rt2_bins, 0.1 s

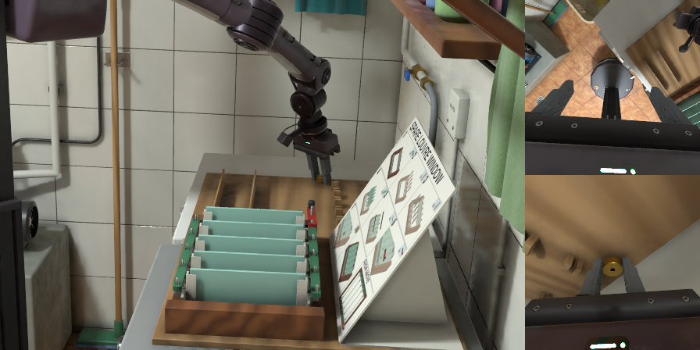R 640 -252 28, 29 0 -96, 0 100 0, 28. L 482 36 478, 0 0 -100, 0 -100 0, 110. Base. Camera -783 -1547 669, 65 69 -32, 73 -68 4

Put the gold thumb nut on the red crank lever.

0 128 128 133 128 128 128 255 128 128 128 128 128 128 0 128 128 128
